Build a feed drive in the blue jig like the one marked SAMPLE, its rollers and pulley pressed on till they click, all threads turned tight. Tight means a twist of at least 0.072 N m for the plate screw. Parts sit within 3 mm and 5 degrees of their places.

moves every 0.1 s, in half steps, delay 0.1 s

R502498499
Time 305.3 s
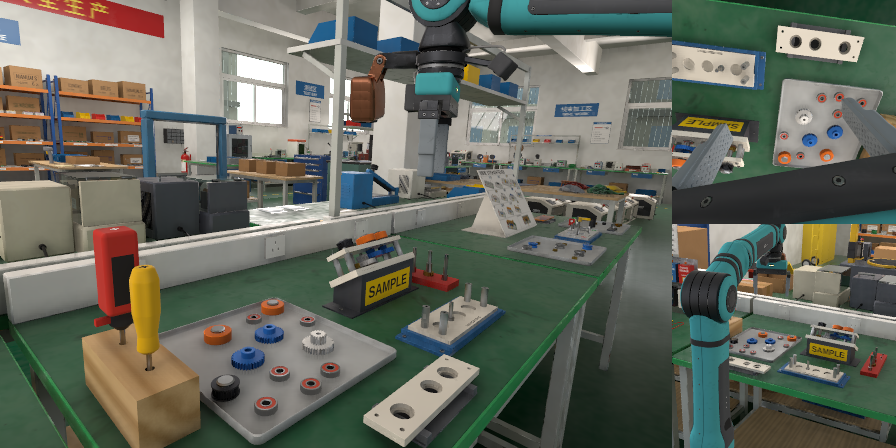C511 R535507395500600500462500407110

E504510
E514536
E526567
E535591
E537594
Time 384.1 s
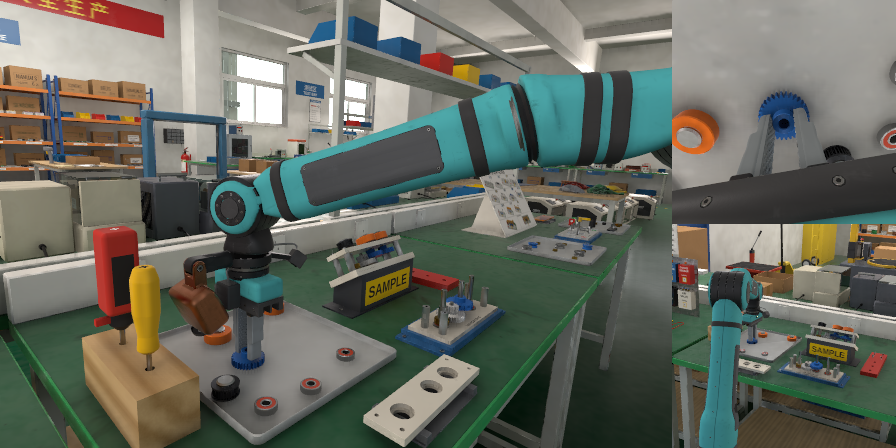C511 R468579392500600500574500433020

R503486500
R503462500
R518444508
R540440520
R568448533
R591458544
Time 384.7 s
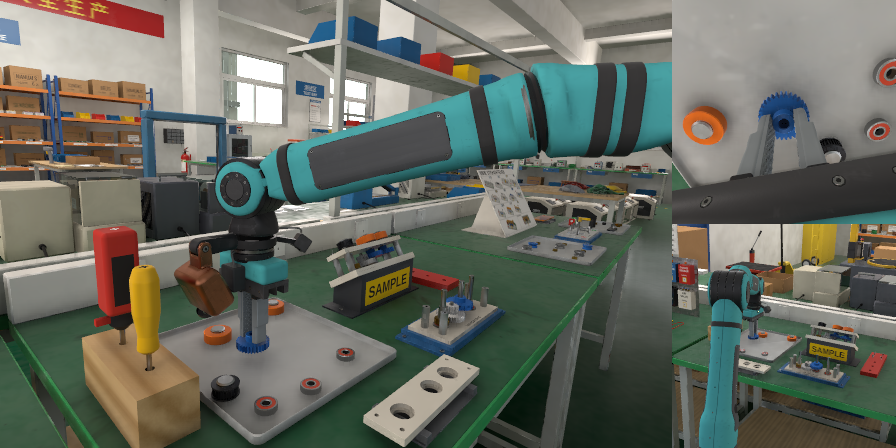C511 R475569395500600500574500433020

R605464553
R612468558
R614468556
R614466556
R614466556
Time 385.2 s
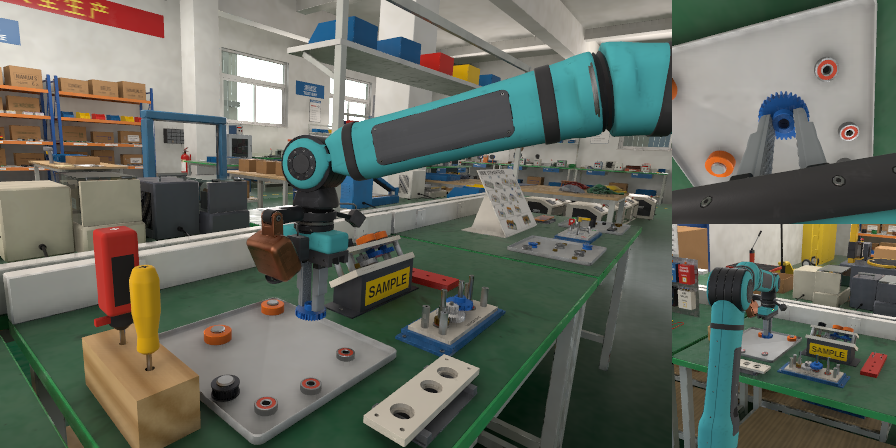C511 R500562408500600499574500433020

R613468556
R612468555
R612468555
R612466555
R613468556
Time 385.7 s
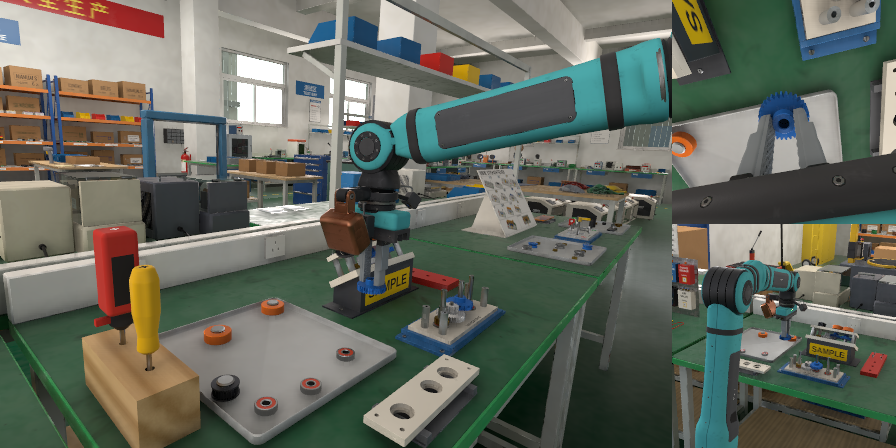C511 R525555421499600499574500433020

R613468556
R615474558
R615482558
R615492558
R613498556
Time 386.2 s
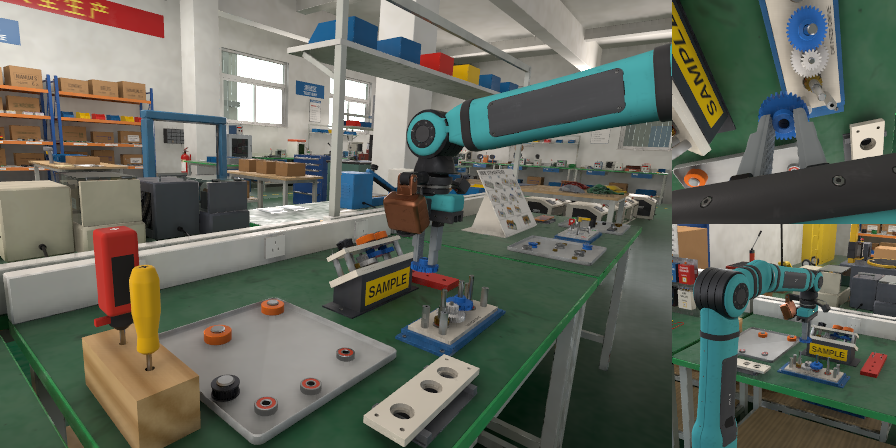C511 R552550434499600499574500433020

R612508555
R597510547
R573510536
R543506520
R521502508
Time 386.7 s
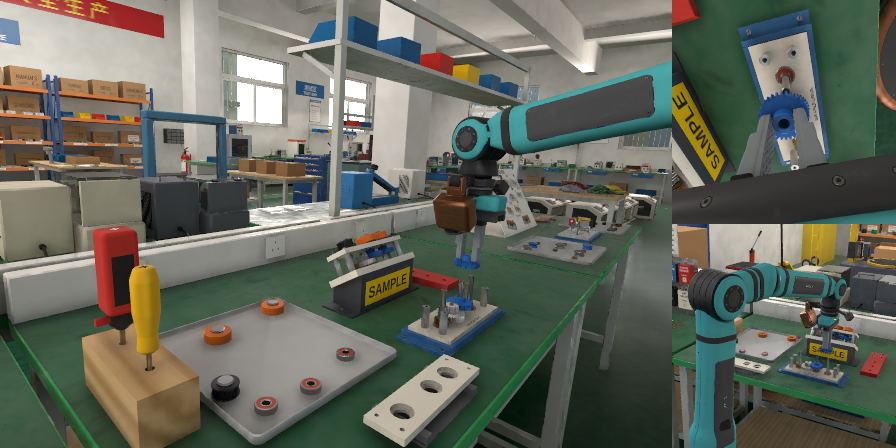C511 R571552444500600499574500433020

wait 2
R501498499
hold
R501506499
R500522497500502500500
R500530497
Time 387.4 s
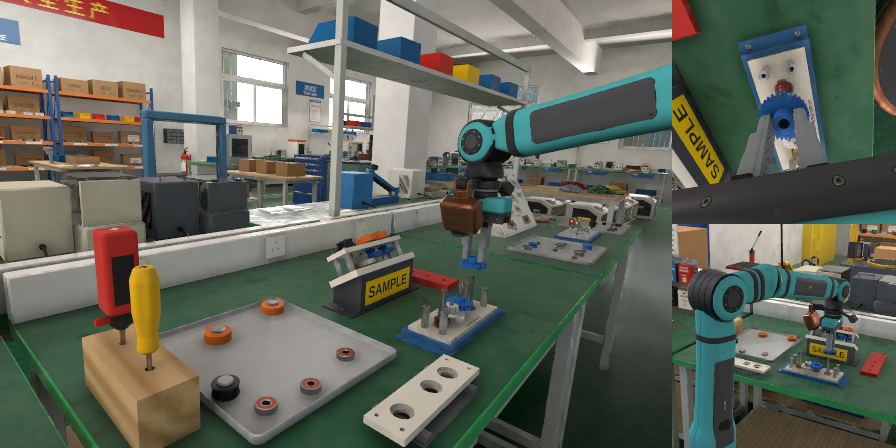C511 R572553445500600500574500433020

R500526497
R500520497
R502520496
R500526497
R501530499
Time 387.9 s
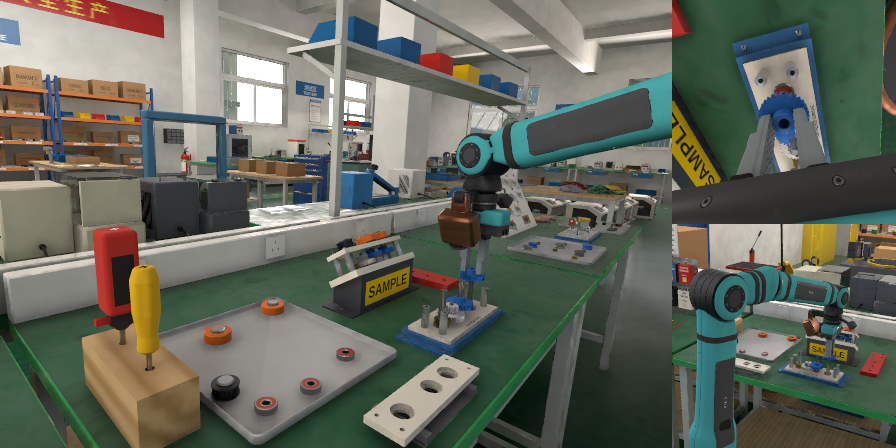C511 R572561444500600500573499432020

R501536499
R503538497
R500534497
R500528497
R500520497
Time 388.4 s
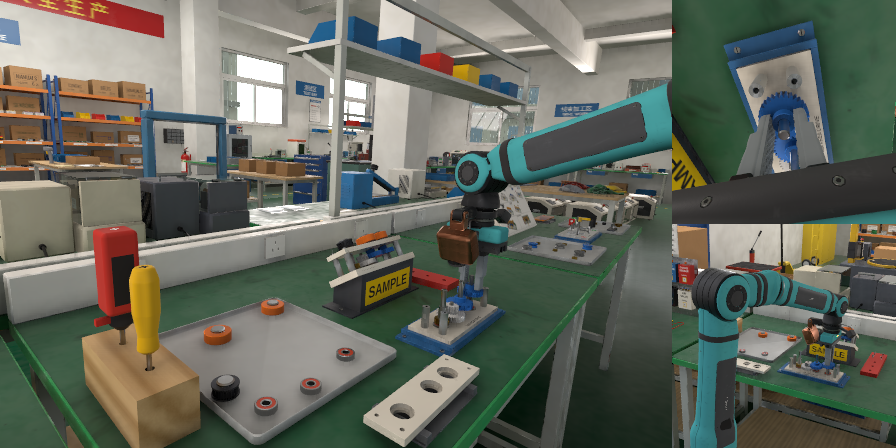C511 R572569444500600500573499432020

hold
hold
hold
R501498499500500500510
hold
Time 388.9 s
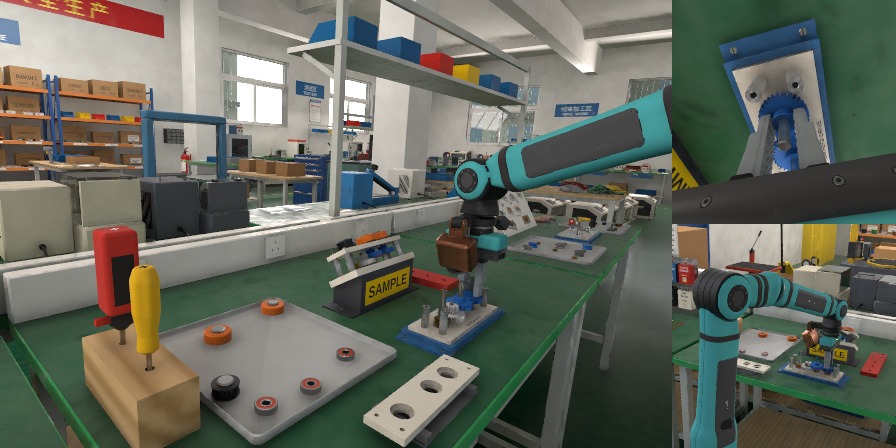C511 R572571445500600500573500432030

hold
hold
R500484497
R500460497
R499432496
R499410493
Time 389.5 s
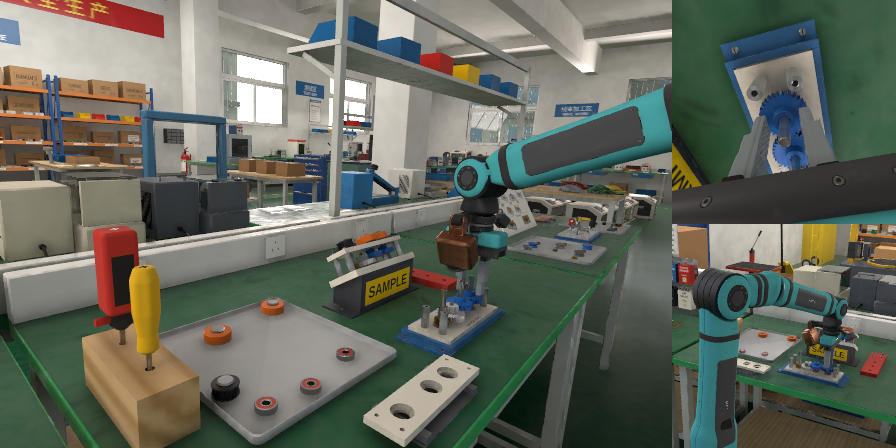C511 R572565444500600500573500432030

R491416476501500501540
R476442448500500500540
R460470419500500500529
R447488399
R443494386
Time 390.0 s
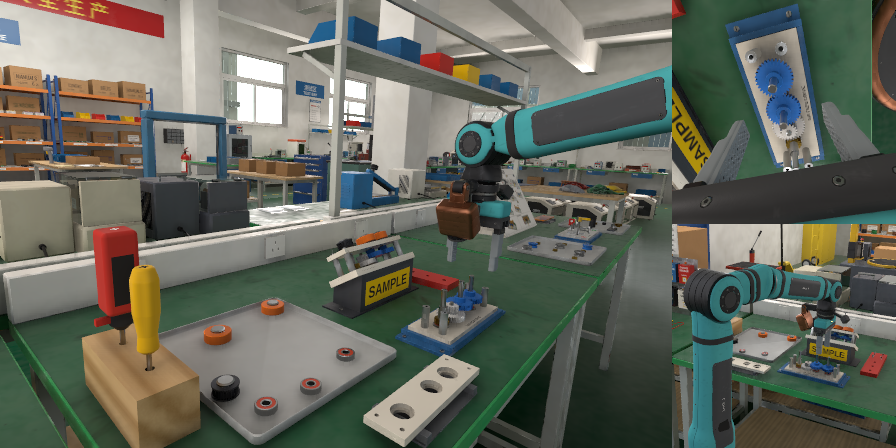C511 R567553434500600500573500432074

R442498382
R442504382
R441514383499498501500
R442526385
R444536386
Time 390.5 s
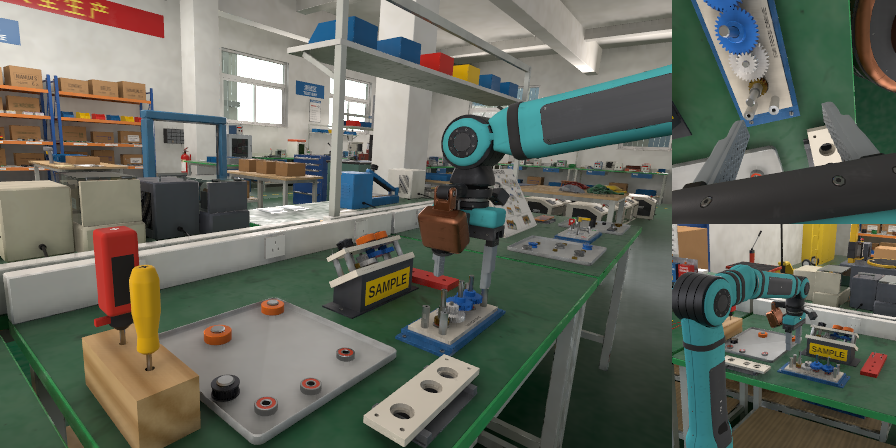C511 R553555408500600500574500432074

R444542389
R444544389
R445544390
R447544391
R453538405
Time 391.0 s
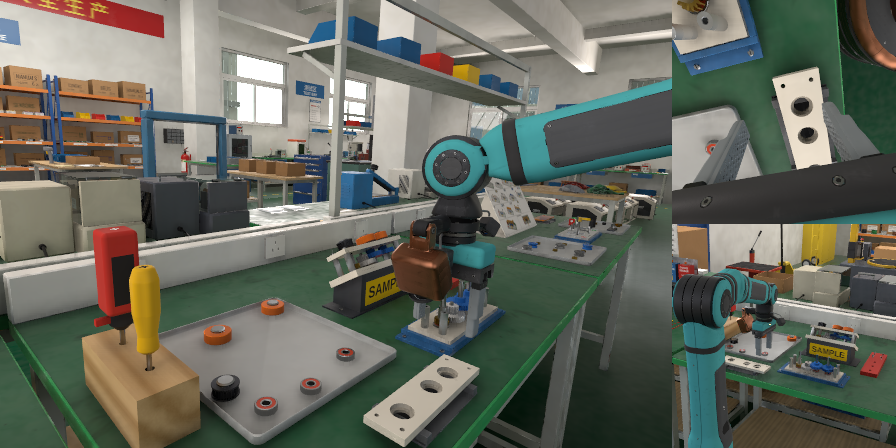C511 R539566380501600500574500433074

R464528428
R479518457
R490508480
hold
hold
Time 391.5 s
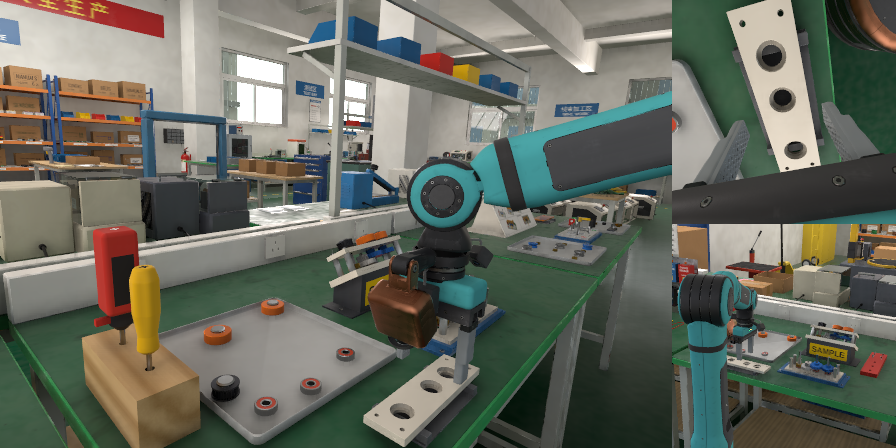C511 R533570370500600500574500433074

hold
R503498500
hold
hold
R503498500
hold
hold
R501498501
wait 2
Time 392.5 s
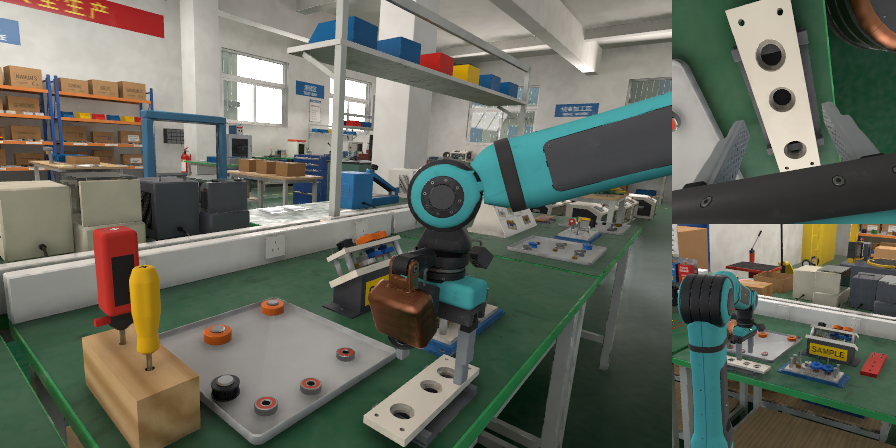C511 R533570370500600500574500433074

R501514499
R501532499
R501544499
R501542499
R503530500
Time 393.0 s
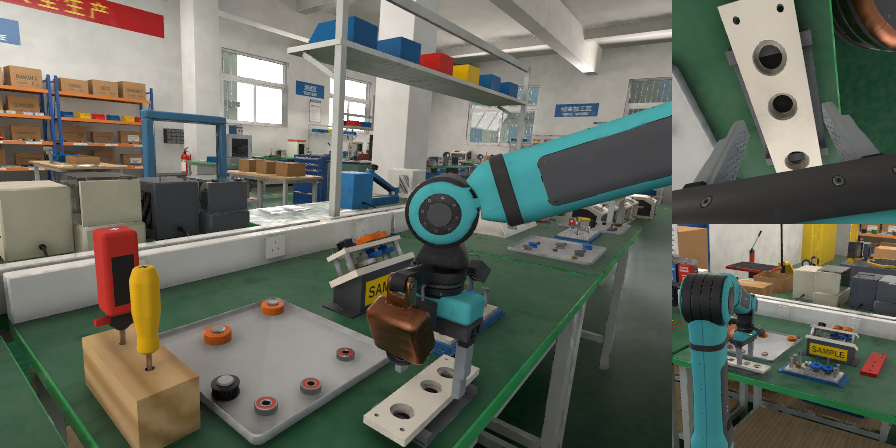C511 R533578370500600500574500433074

R503516500
R503506500
hold
hold
R501498499500498500460
R501498499500498500460
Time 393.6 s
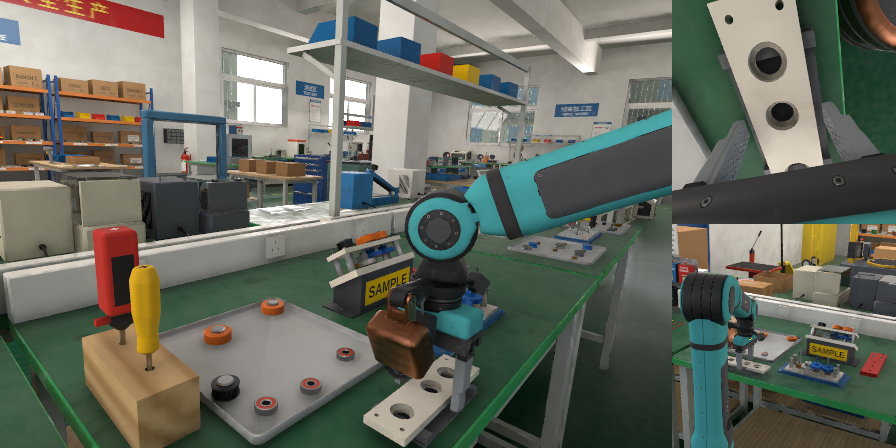C511 R533580370500600500574500433074

R501498499500500500460
R500498500500500500460
R500498500500500500490
R500498500500500500490
R501496499500500500490
hold
R503484500
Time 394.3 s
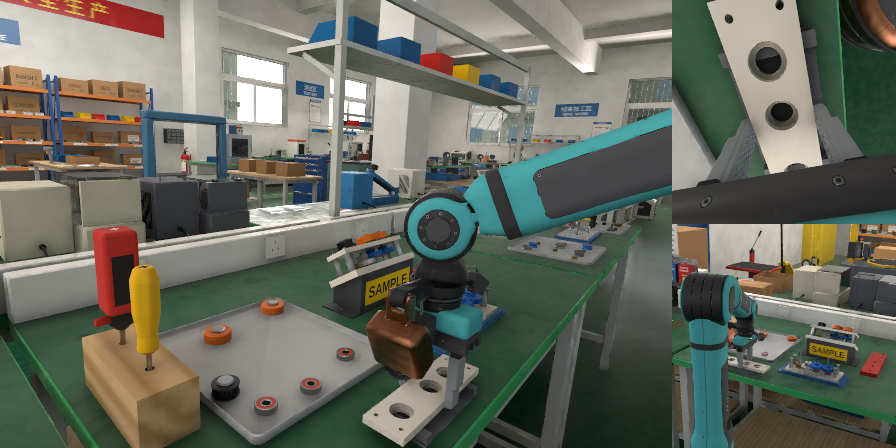C511 R533580370500600500574500433058

R503464500
R507442510
R513424523
R523420547
R533426570
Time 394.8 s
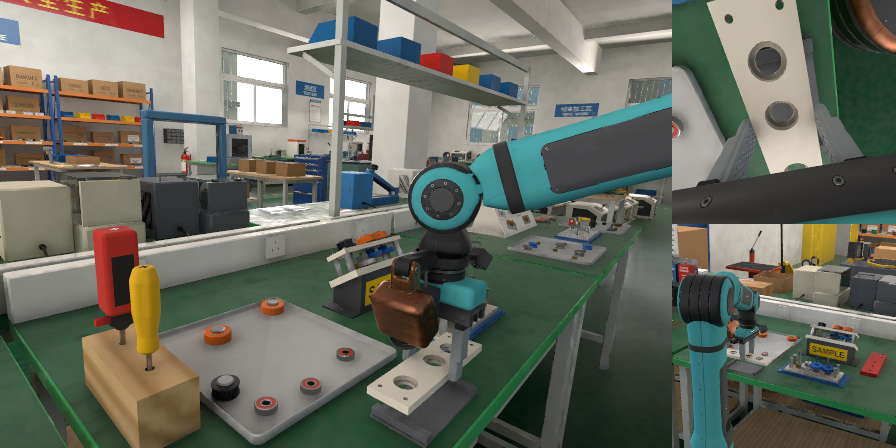C511 R535567374500600499574500433058

R539434586
R543436593
R546442596
R547454600
R548472605
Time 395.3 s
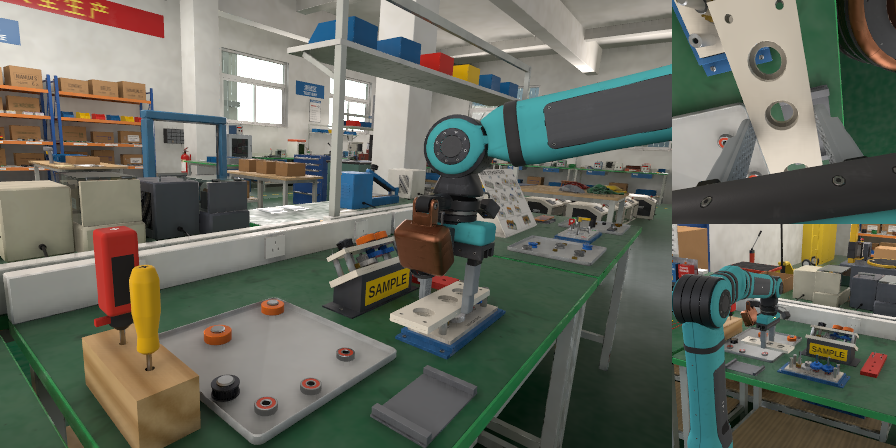C511 R545554395500600499574500433058

R550486606
R551494607
R551500607
R550506606
R548514602
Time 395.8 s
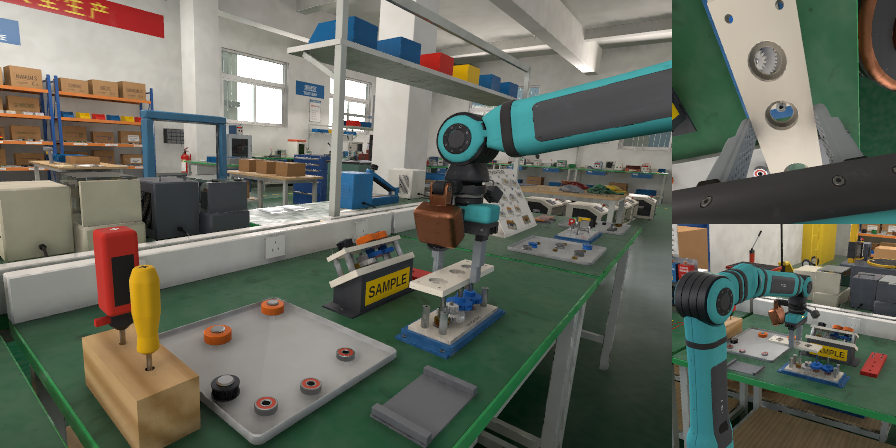C511 R557553423500600499574500433058

R541518587
R531516564
R519510536
R509502516
hold
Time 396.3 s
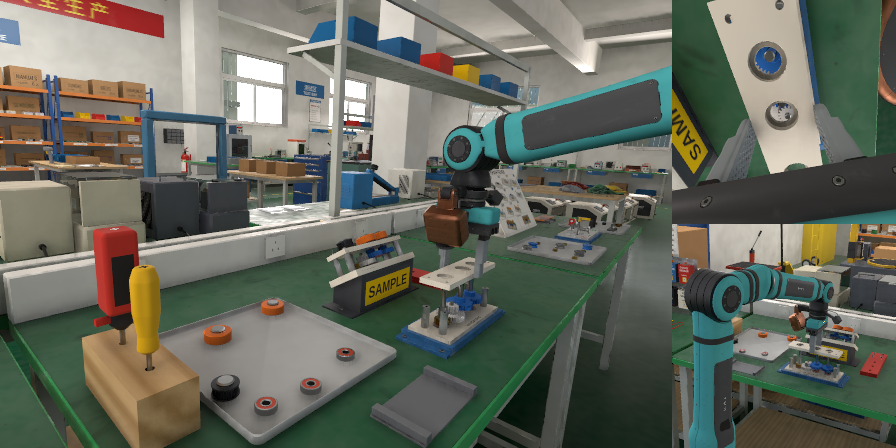C511 R563556434500600499574500433058

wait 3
R500496497
R499496496
hold
R500496494
hold
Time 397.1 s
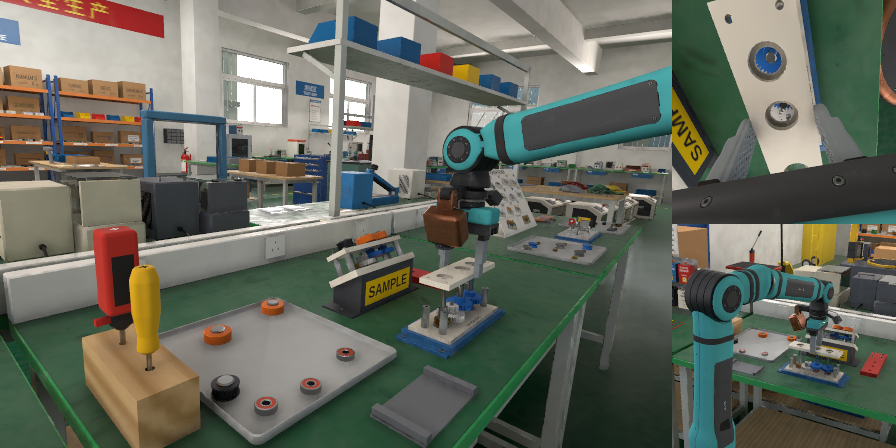C511 R562556434500600500574500433058

hold
hold
R501512499
R501528499
R503546497
R503550497
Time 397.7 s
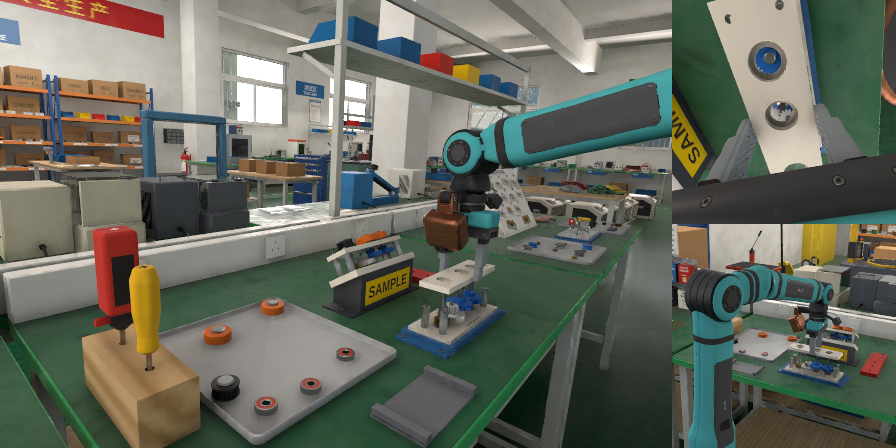C511 R562561434500600500574500433058

R503540497
R501524499
R501508499
hold
hold
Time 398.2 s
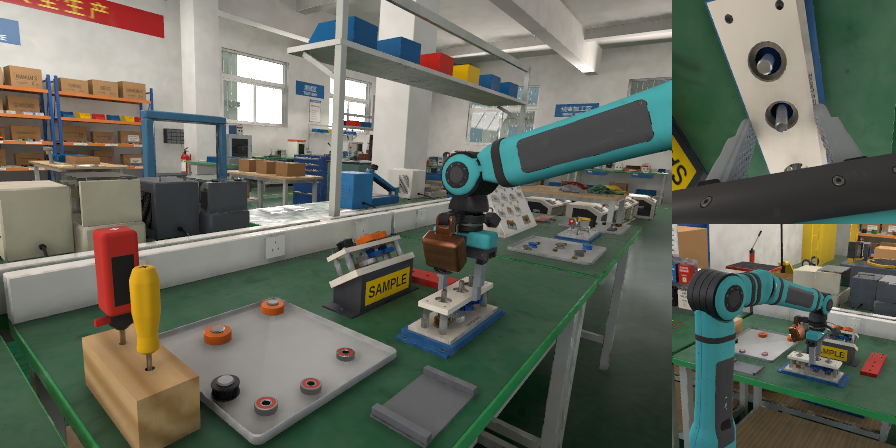C511 R563568434500600500574500433058

R500498497500502500510
R500498497500502500509
hold
R501498499
R501494499
R501476499
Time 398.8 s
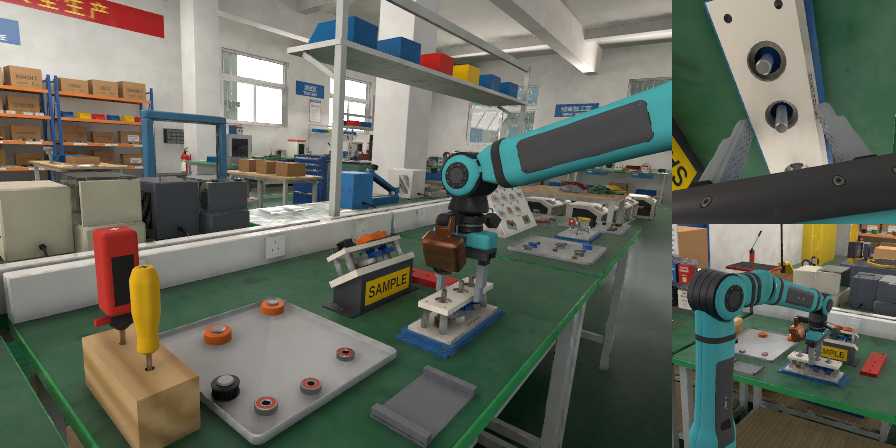C511 R562567434500600499574500432067

R500452497
R497430494
R488424490501500501477
R463440474
R440466458
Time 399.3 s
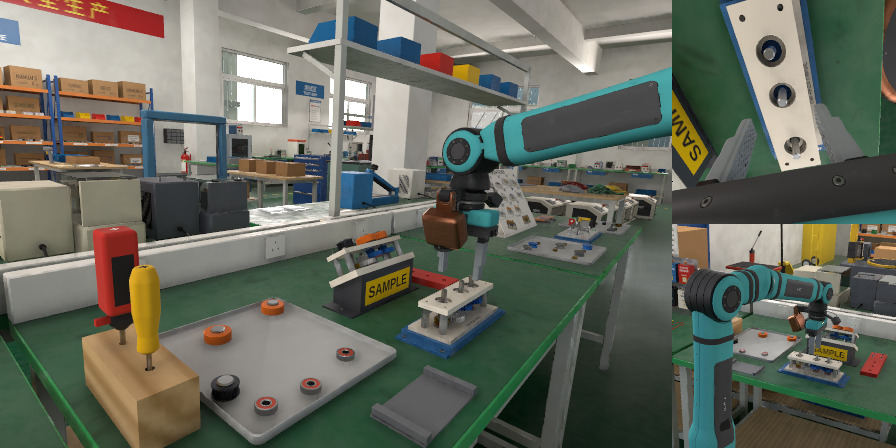C511 R558554431499600500574500432044

R416486444
R406498437
R401510433
R401524433
R404538434
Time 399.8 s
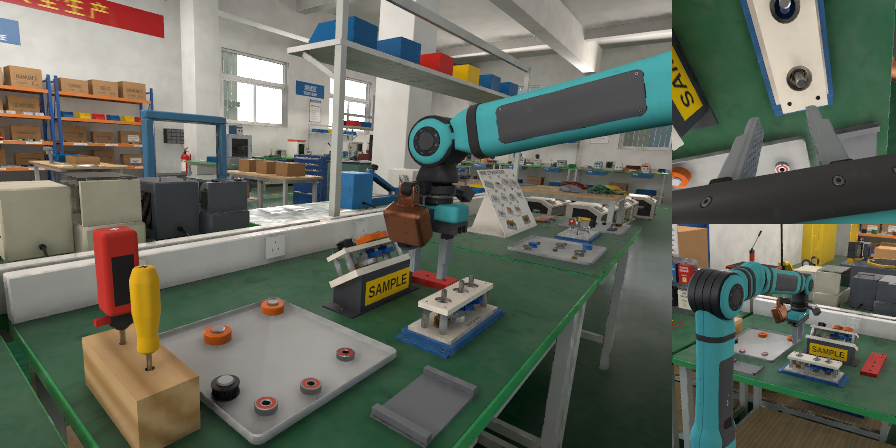C511 R536556417500600500574500432044

R405544435
R406548437
R408548438499498501500
R409548439
R415546442
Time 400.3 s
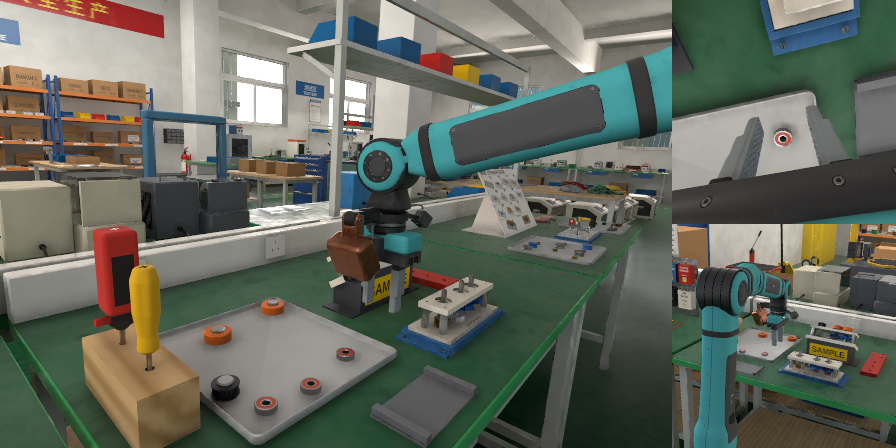C511 R517566404500600500574500433044

R433538456
R455524468
R478512485
hold
hold
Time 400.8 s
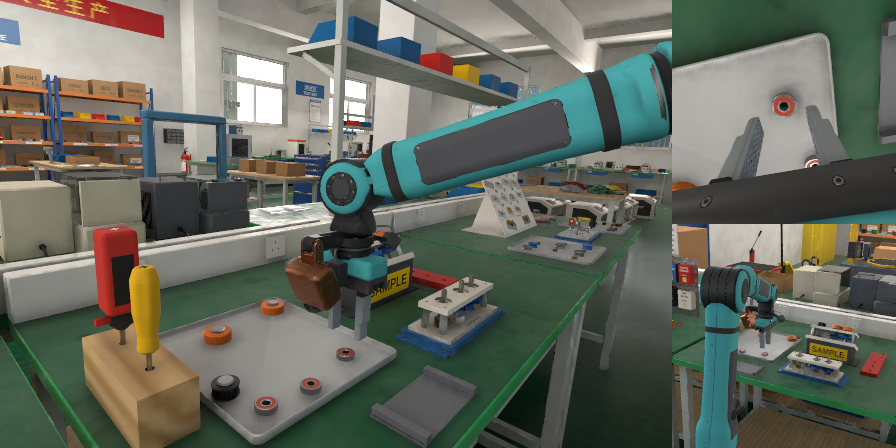C511 R506572398500600500574500433044

R501498499
hold
R501500499
R501514499
R501528499
R501540499
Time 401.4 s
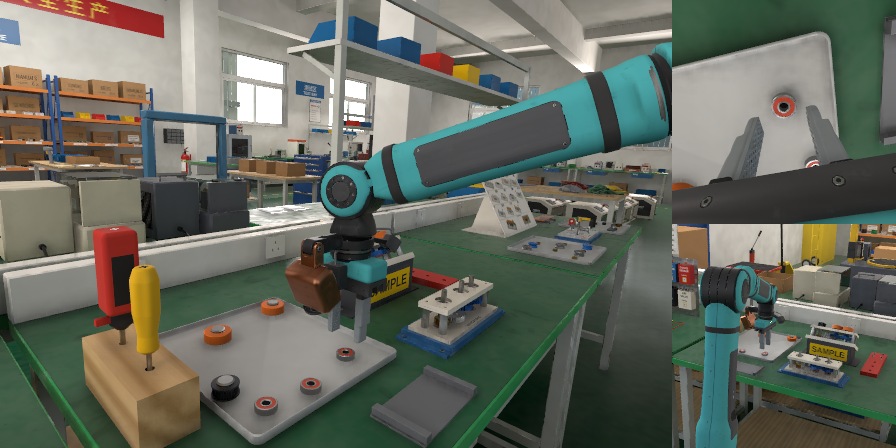C511 R506575398500600500574500433044

R500540500
R500528500
R501516499
hold
hold
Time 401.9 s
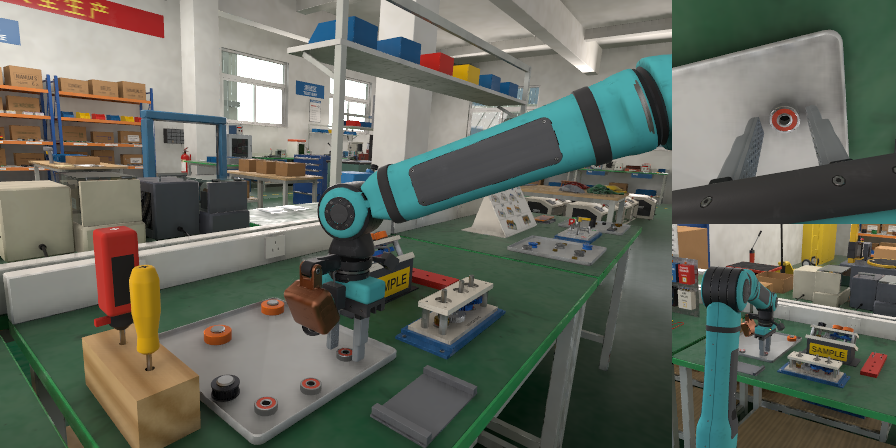C511 R506581397500600500574500433044

hold
R501498501500500500460
R501498501500500500460
R501498499500500500460
R501498499500500500490
R501484499500500500490
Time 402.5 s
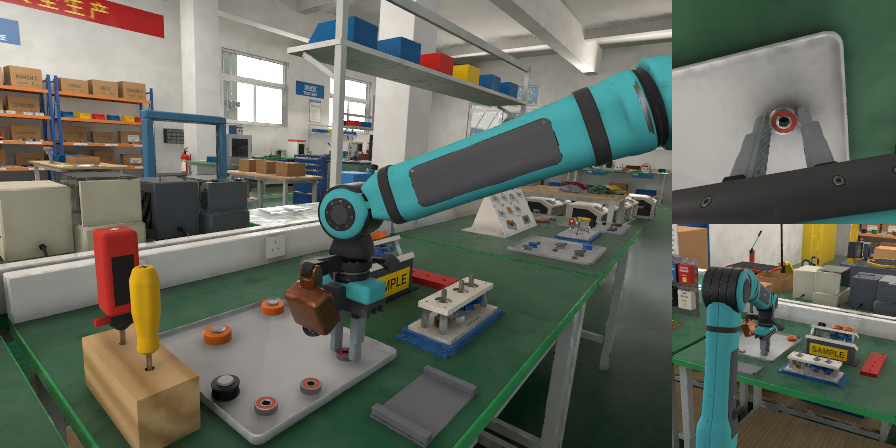C511 R506581398500600500574500433029

R504460502500500500490
R517440509
R538432525
R563432543
R581436557
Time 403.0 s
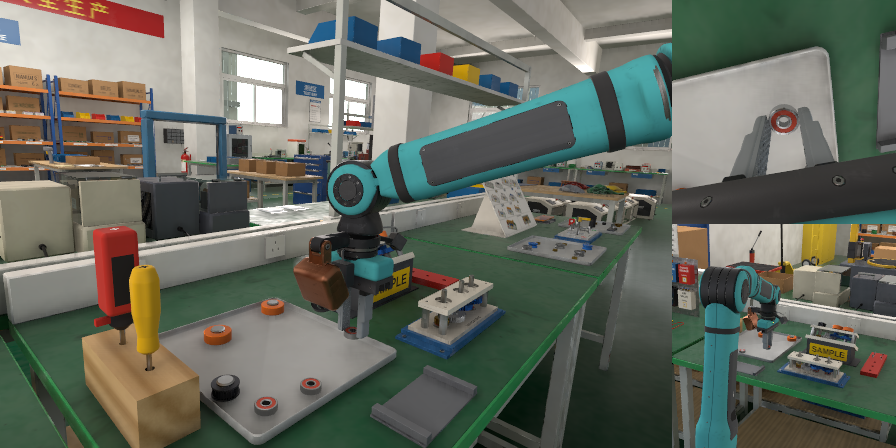C511 R512569402500600499574500433029

R593440564
R597442566
R598444567
R598446567
R598454570
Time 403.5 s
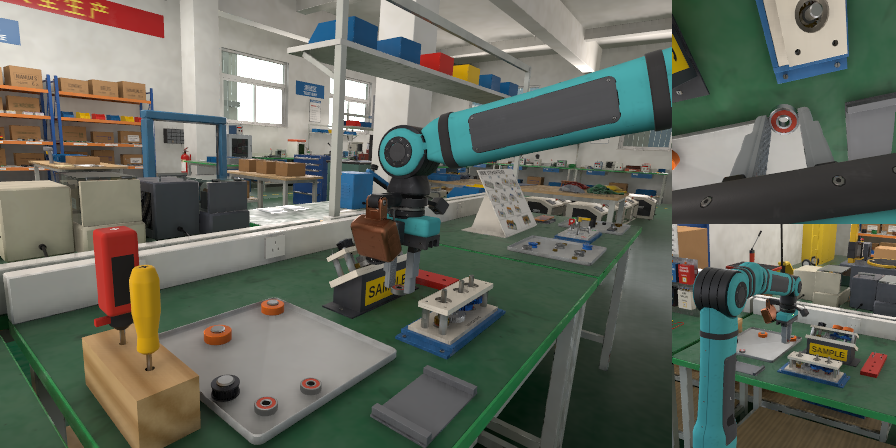C511 R536555419499600499574500433029

R601466570
R604480573
R607490574
R607494574
R605498572
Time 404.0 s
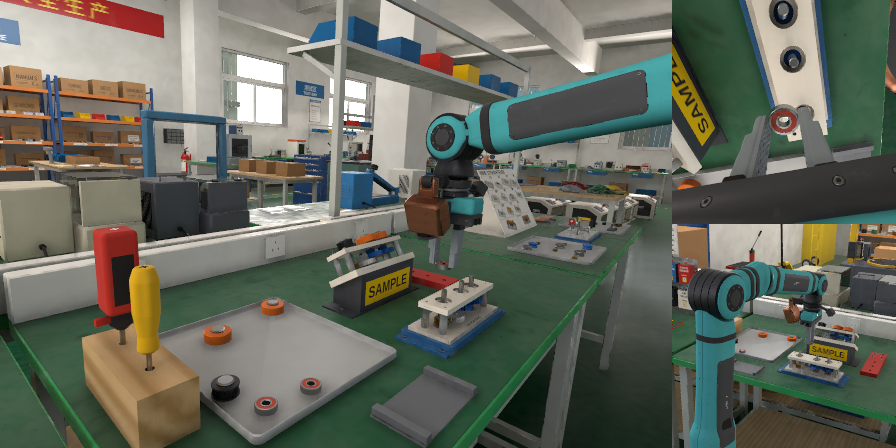C511 R558552434499600499574500433029

R592500563
R570500548
R541498528
R519498512
hold
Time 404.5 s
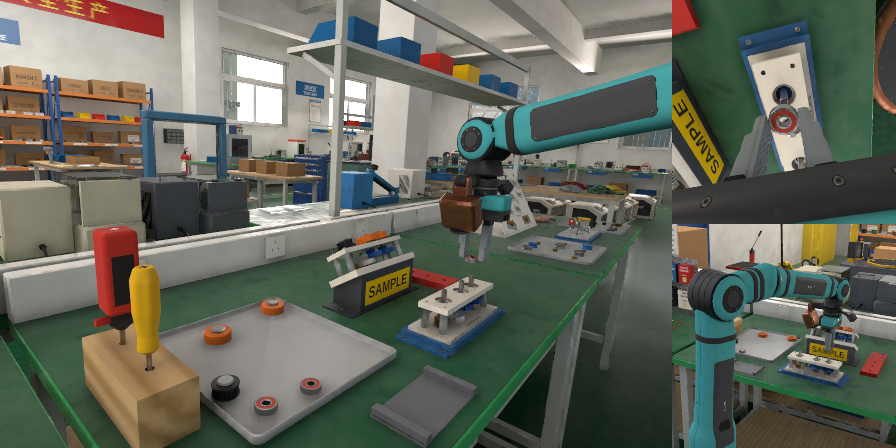C511 R572552444500600499574500433029

hold
hold
R503518497
R504538499
R504544499
R501532499
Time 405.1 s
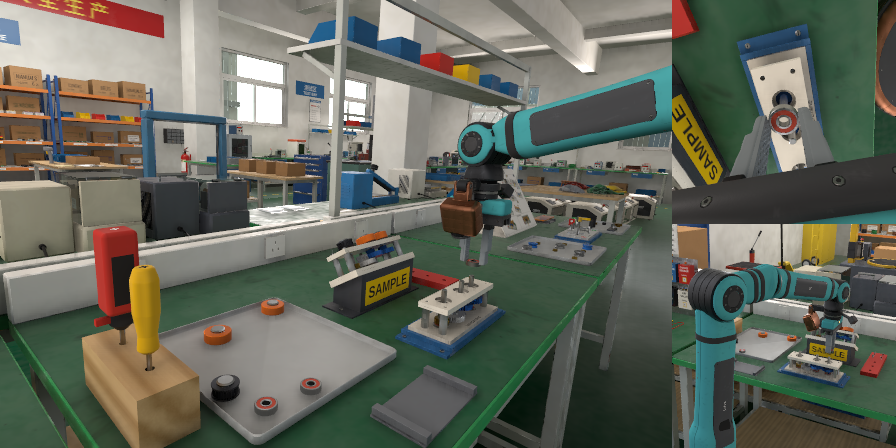C511 R572556445500600499574500433029

R502522496
R500518497
R501522499
R501524499
R503522497
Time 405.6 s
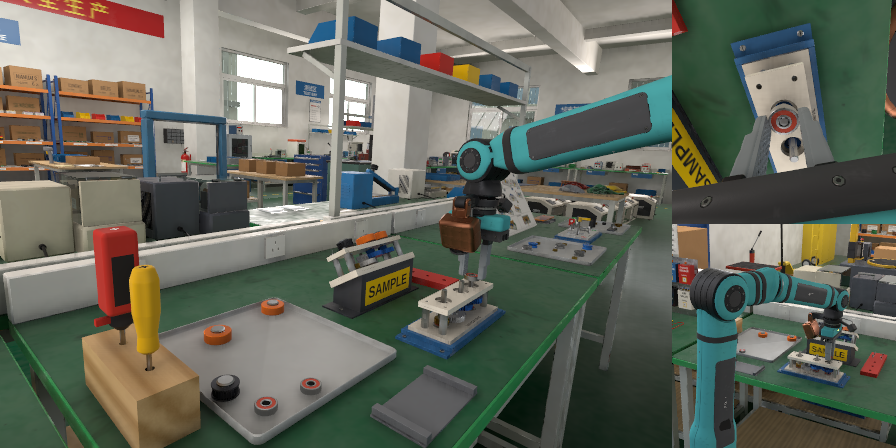C511 R572563445500600500574500433029

R502516496
R500508497
hold
hold
hold
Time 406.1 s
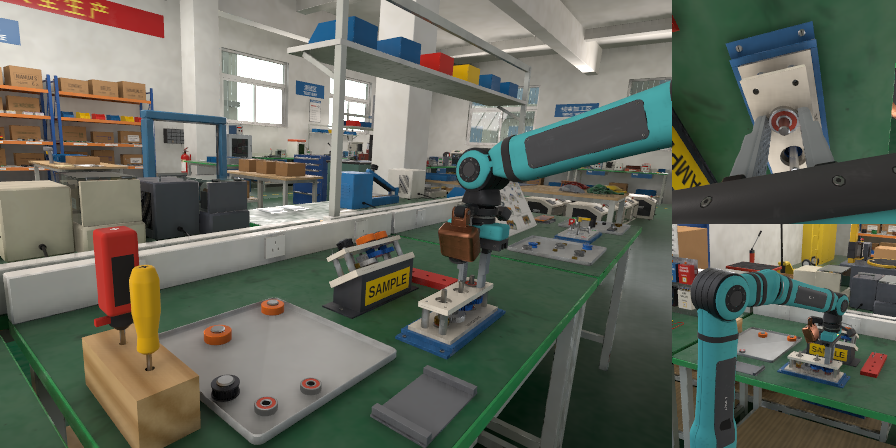C511 R572566444500600499574500433029

R501498499501500499510
R501498499501500499508
hold
hold
R503494497
